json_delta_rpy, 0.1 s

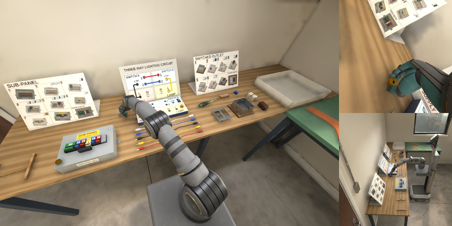R 666 241 25, 0 1 -100, 87 49 0, 17, tips 12 24 104, 21 53 105, 5 55 105. Base. Camera 16 134 681, 64 -22 -74, -32 -95 0

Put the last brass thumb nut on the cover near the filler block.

{"arm": {"position": {"x": 0.2, "y": 0.0, "z": 21.8}, "grip": 0.03}}
